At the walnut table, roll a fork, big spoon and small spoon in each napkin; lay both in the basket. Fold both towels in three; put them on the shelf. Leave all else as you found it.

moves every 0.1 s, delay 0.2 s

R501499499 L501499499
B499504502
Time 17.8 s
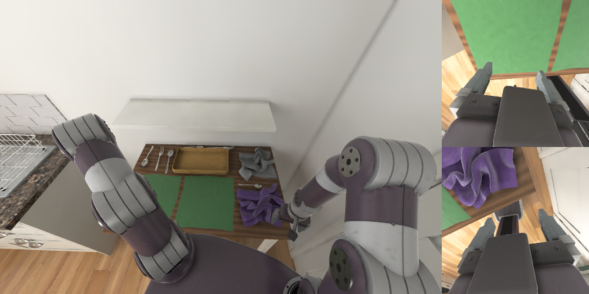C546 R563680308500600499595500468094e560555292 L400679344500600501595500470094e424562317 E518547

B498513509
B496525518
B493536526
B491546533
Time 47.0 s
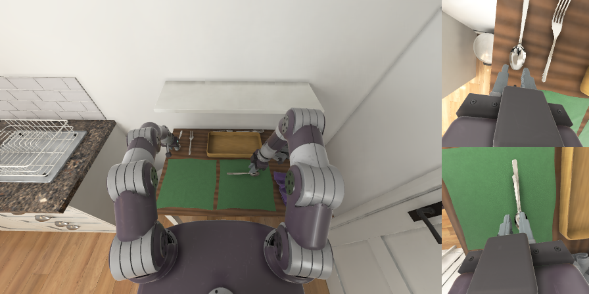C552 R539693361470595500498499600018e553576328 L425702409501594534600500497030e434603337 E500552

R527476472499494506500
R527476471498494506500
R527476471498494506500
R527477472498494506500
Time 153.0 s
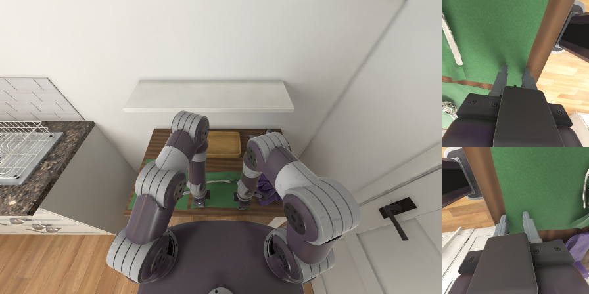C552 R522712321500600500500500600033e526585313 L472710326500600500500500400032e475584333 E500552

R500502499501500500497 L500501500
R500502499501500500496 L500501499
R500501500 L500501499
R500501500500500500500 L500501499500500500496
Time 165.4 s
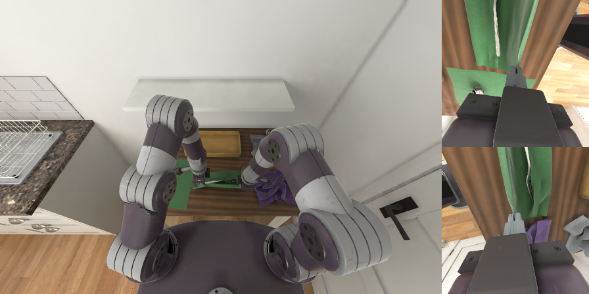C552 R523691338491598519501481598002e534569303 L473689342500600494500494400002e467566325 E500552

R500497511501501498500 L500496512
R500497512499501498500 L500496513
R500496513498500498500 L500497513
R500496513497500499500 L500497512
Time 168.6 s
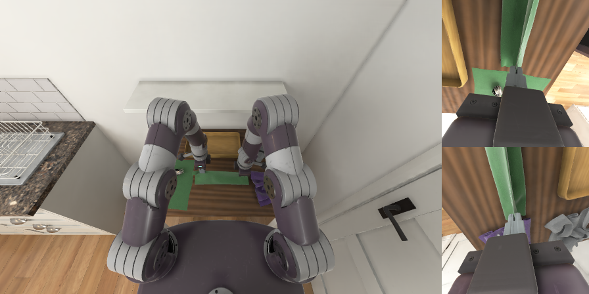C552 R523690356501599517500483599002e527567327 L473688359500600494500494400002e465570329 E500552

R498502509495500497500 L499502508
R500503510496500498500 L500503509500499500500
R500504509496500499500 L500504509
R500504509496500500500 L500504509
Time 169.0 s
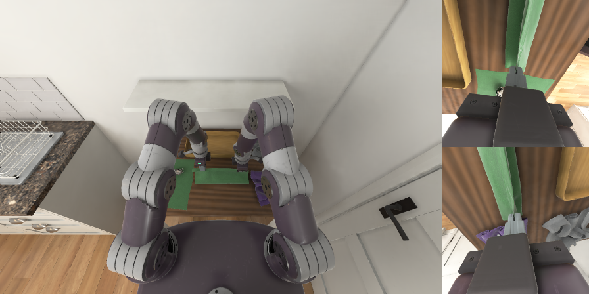C552 R523690360508599510501490599002e526568328 L473688363500600494500494400002e464572330 E500552

R500504509497500501500 L500504508
R501504508497500501500 L500504508500500500500
R501505508496500501500 L500505508
R500505508497500501500 L500505509
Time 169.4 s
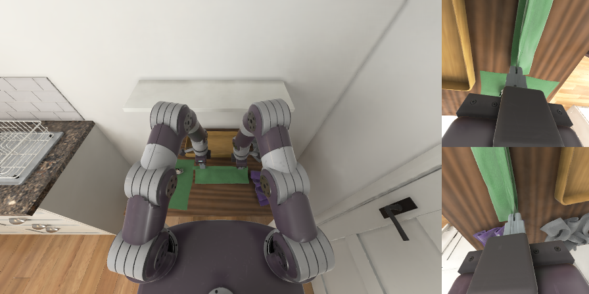C552 R523692364508600504501496600002e526573330 L473690367500600494500494400002e464575332 E500552

R500506508497500501500 L500506508500500500500
R500506508498500502500 L500506508499500500500
R500507508498500502500 L500507508
R501507507498500501500 L500507507
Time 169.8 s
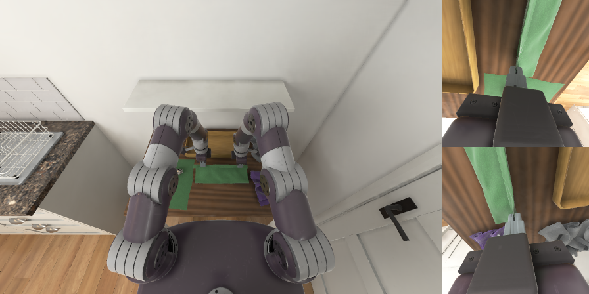C552 R523695368506600499501501600002e527577333 L473693371500600493500493400002e464580335 E500552

R500507507498500501500 L500507507
R500507507498500502500 L500507507500500500500
R500506508498500502500 L500507508
R501506508 L500507508
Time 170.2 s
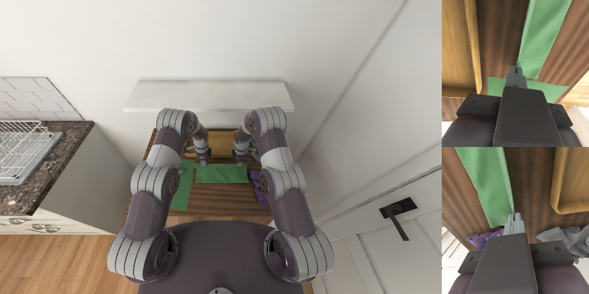C552 R523698372504600495501505600002e528583336 L473697374500600492500492400002e464585337 E500552

R501507508499500501500 L499507508500500500500
R500507508 L499506508
R500506508 L500506508
R500505507500501501500 L500506507
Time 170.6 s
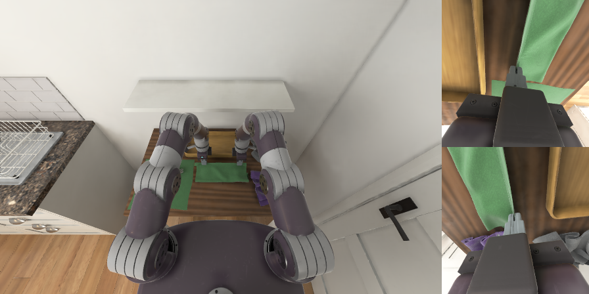C552 R523701376501600492500508600002e530588339 L473700378500600492500492400002e464590339 E500552

R500505506499501501500 L500505506
R500504505 L500504504
R500502503 L500502503
hold
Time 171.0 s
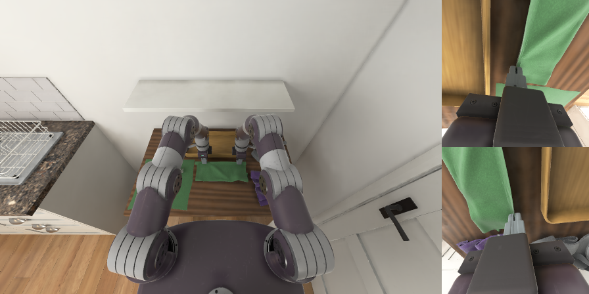C552 R523704379500600491501509600002e530594340 L473703382500600491500491400002e464595340 E500552

hold
hold
hold
hold
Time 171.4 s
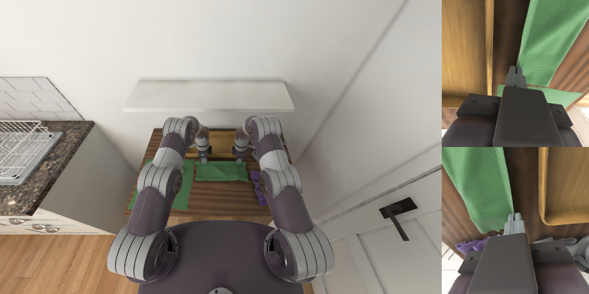C552 R523705380500600491501509600002e530595340 L473704383500600492500492400002e464596341 E500552

R501500500 L499500499
R501501500 L499501500
R500501501500499500500 L500502501
R500502502 L500502502
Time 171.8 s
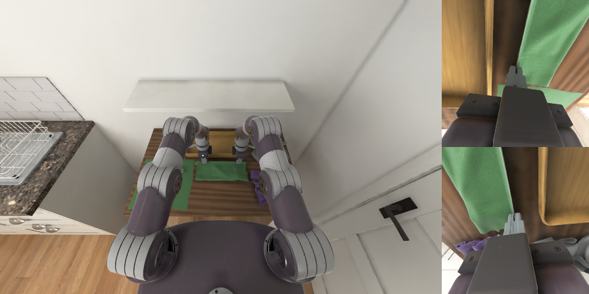C552 R523706381500600491501509600002e530595341 L473704383500600492500492400002e464596341 E500552

R500503502 L499503502500501500500
R500504502 L499504502
R500504502 L500503503
R500502503 L500502502
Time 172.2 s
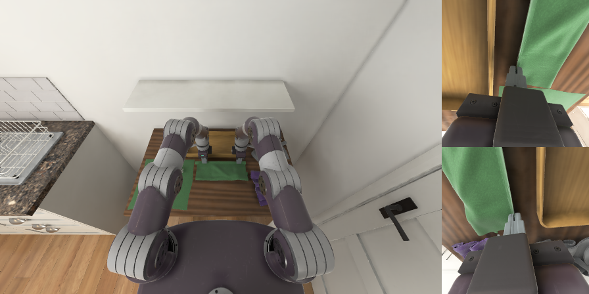C552 R523707382500600491500509600002e530597341 L473706384500600491500491400002e463598341 E500552

R501501502 L499502500
R501501500 L499501500
hold
hold
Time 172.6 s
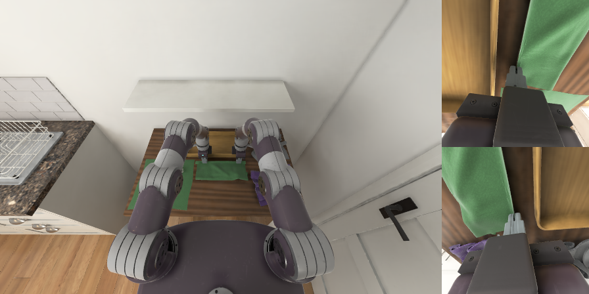C552 R523708383500600491500509600002e531600341 L473707385500600491500492400002e463601342 E500552

hold
R500499499500500500510 L500499499500500501510
R500499499500500500507 L500499499500500501507
hold
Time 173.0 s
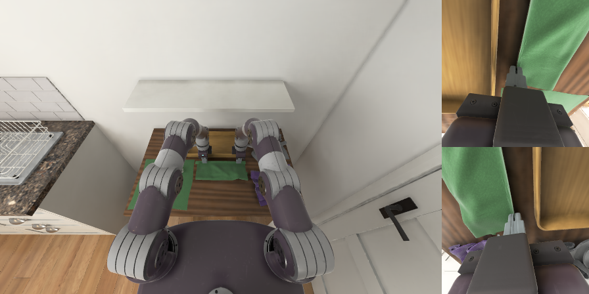C552 R523709383500600491500509600002e531600342 L473707386500600492500492400004e463601342 E500552

hold
R500499499501500500508 L500499499500500500508
hold
hold
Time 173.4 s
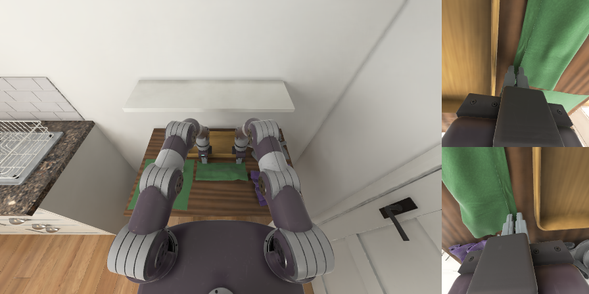C552 R523709383500600491500509600008e531600342 L473707386500600491500491400009e464601342 E500552

hold
R500499499500500500508 L500499499500500500508
hold
hold
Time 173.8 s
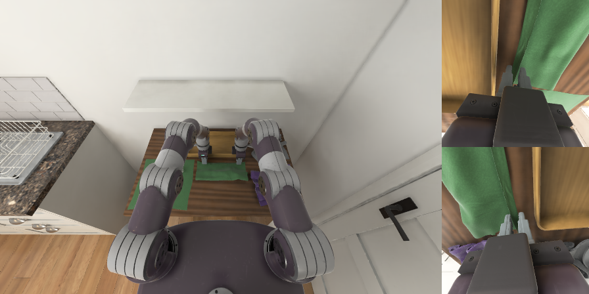C552 R523709383500600492500508600024e531600342 L473707386500600491500491400024e464601342 E500552

hold
R500496498 L500497498
R500493498 L500493498501500500500
R500489498501500500500 L500489498502500499500
R499485497502500500500 L500485497
R499483495502499500500 L500483496502500500500
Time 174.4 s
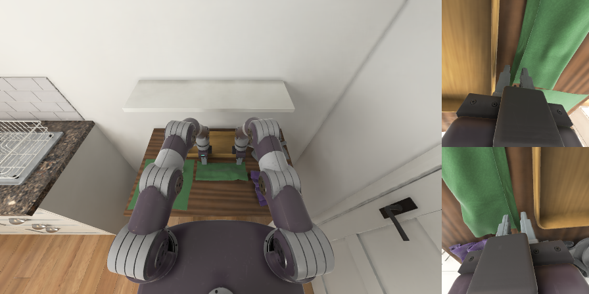C552 R523707383500600492500508600024e531598341 L473706385500600492500492400024e464600341 E500552

R500482493502499500500 L500482493502500500500
R500482491502500500500 L500482490502500500500
R500483488502500500500 L500483488502500500500
R500485486502500500500 L500485487502500500500
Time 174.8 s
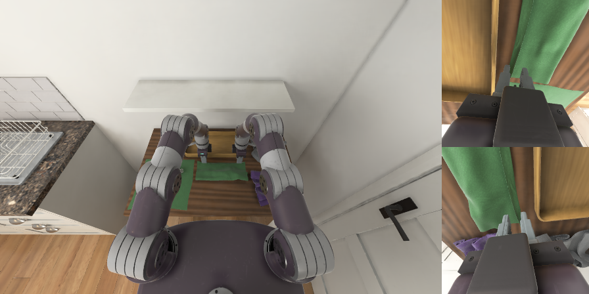C552 R523701381500600495499505600024e531590339 L473699384500600495500495400024e463592339 E500552

R500486485502500500500 L500486486502500500500
R500487486 L500487486
R499489488501500500500 L500488487501500500500
R499492491 L500491490
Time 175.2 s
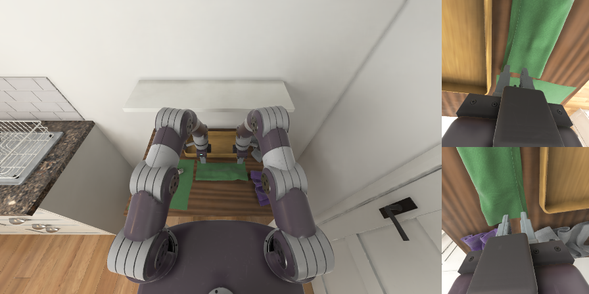C552 R523694376500600498500502600024e530581336 L473693379500600499500499400024e463582336 E500552

R500494494501500500500 L500494493501500500500
R500496496
R500498498 L500499498
hold
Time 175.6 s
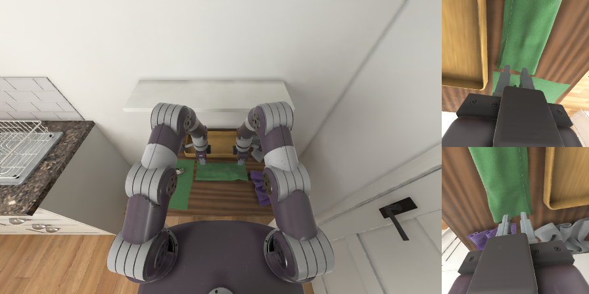C552 R523691373500600500500500600024e530576333 L473689375501600500500500400024e464577333 E500552

hold
R498501497500500500504 L501500497500500500504
R494502494500500500514 L502502495500500500514
R490504492 L504504492
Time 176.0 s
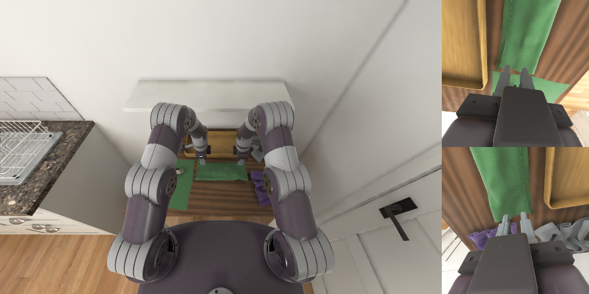C552 R523690372500600500500500600024e530575333 L473689375500600500500500400024e464576333 E500552

R487506489500501500512 L505506489500500500512
R484509487 L506508487
R483509486500500500512 L507509486500500500512
R483510486 L507510486
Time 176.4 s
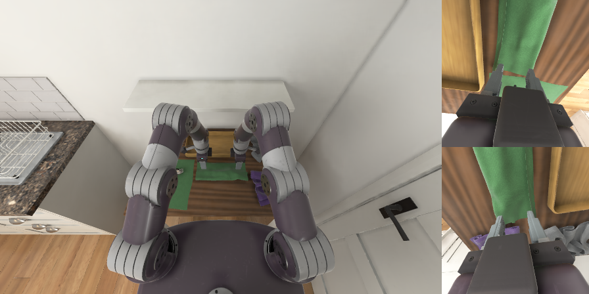C552 R519693369500600500500500600050e527576333 L474691372500600500500500400050e465577333 E500552

R485510488500500500504 L506510488500500500504
R488511490 L504511491
R491512493 L503512492
R495514496 L503513495
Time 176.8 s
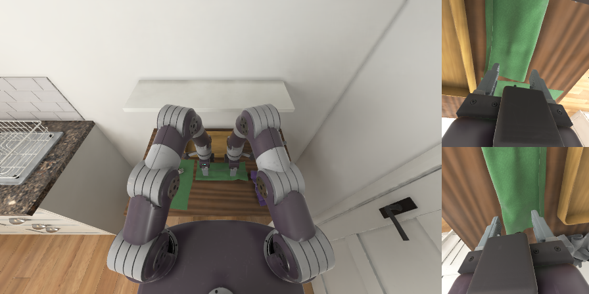C552 R512697364500600500500500600066e521578332 L477696367500600500500500400066e468578333 E500552

R497515497 L502514497
R499515498 L501515498
R500515498 L500515498
R500513499 L500514499
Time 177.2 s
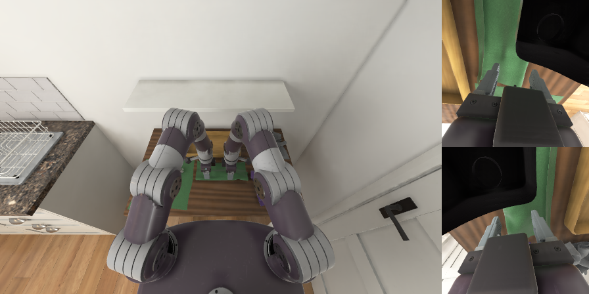C552 R509704362500600499500501600066e519583334 L478702364500600500500500400066e469583334 E500552

R500511499 L500511499
R500508499 L500508499
R500505499 L500505499
R500502499 L500502499
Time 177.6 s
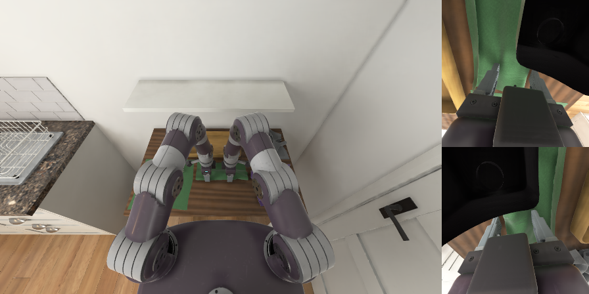C552 R509710362500600499500501600066e518588335 L478708364500600500500500400066e470588336 E500552

hold
hold
R500500499500500500497 L500499499500500501497
hold
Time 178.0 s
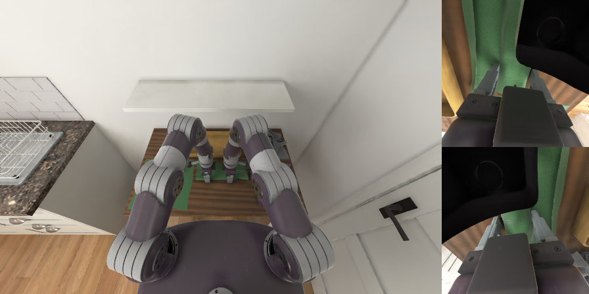C552 R509711362500600500500500600066e518590336 L478710364500600500500500400066e470589336 E500552

R500499499500500500497 L500499500500500500497
R500499499
R500499499500500500497 L500499499500500500497
hold
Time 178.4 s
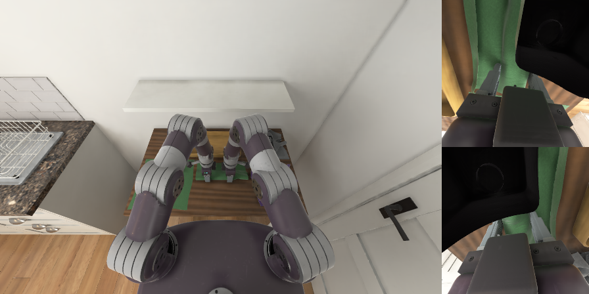C552 R509711362500600500500500600060e518590336 L478710364500600500500500400060e470590336 E500552

R500500499500500500497 L500500499500500500497
hold
R500499499500500500497 L500499499500500500497
hold
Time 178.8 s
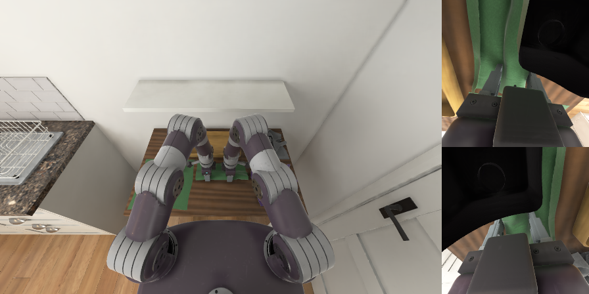C552 R509712362500600500500500600055e518590336 L478710364500600500500500400054e470590336 E500552

R500500499500500500497
hold
R500499499500500500497 L500499499500500500497
hold
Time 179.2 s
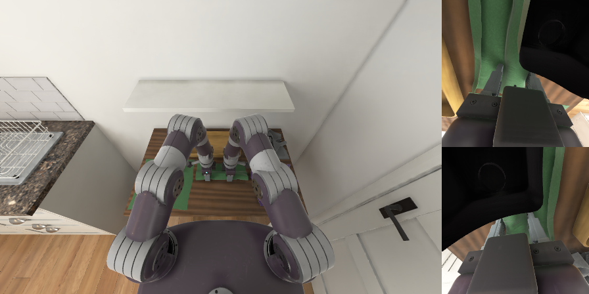C552 R509712362500600500500500600049e518590336 L478710364500600500500500400051e470590336 E500552

R501500499501500500497 L500499499500500500497
hold
R500499499500500500500 L500500499500500500497
hold
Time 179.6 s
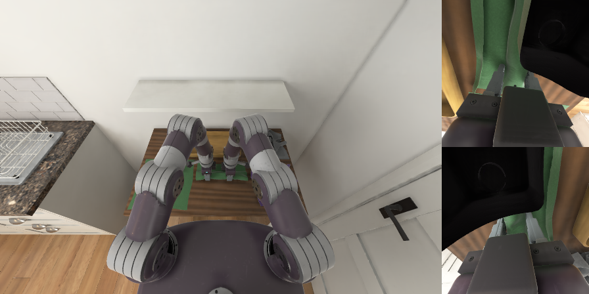C552 R509712362500600500500500600044e518590336 L478710364500600499500499400045e470590336 E500552

R500500500500500500497 L500499499501500500497
L500499499
R500499499500500500497 L500499499500500500497
hold
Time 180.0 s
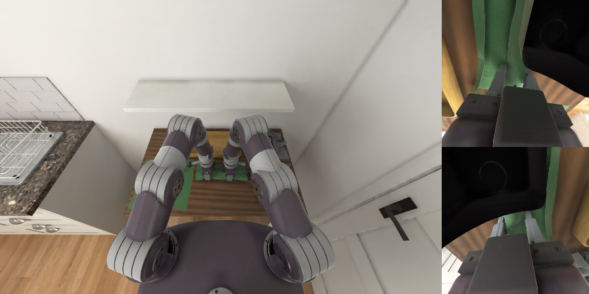C552 R509712362500600500500500600041e518590336 L478710364500600500500500400039e470590336 E500552

R500500499500500500497
hold
R500500499500500500497 L500500499500500500497
hold
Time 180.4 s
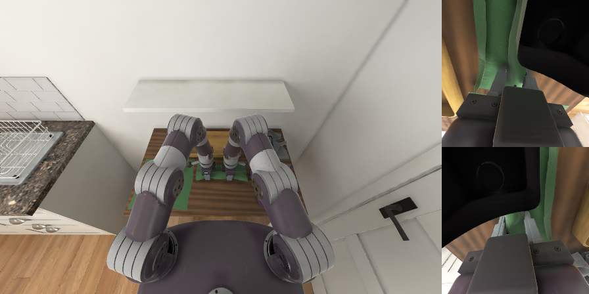C552 R509711362500600500501500600037e518590336 L478710364500600500500500400036e470590336 E500552

R500500499500500500497 L500499499500500500497
hold
R500500499500500500497 L500499499500501500497
hold
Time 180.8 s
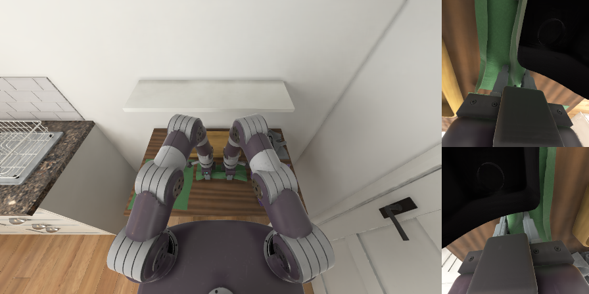C552 R509711362500600500501500600033e518590336 L478710364500600500500500400030e470590336 E500552

hold
hold
R501501499500500500497 L500500499500499500497
hold
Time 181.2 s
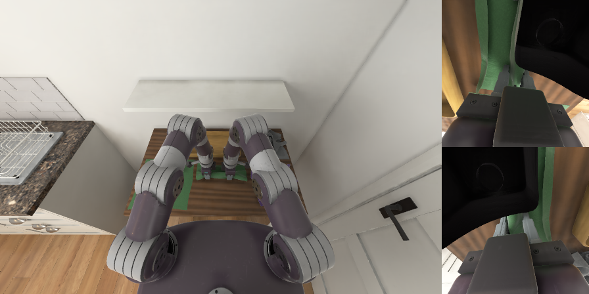C552 R509711362500600500500500600032e518590336 L478710364500600500499500400027e470590337 E500552

R501501499500500500497 L500500499500500500497
hold
hold
hold
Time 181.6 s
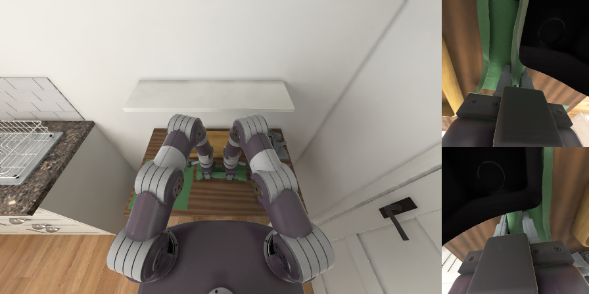C552 R509711362500600500500500600031e518590336 L478710365500600500500500400023e470590337 E500552

L500500499500500500497
hold
L500501499500500500497
hold
L500501498500501500497
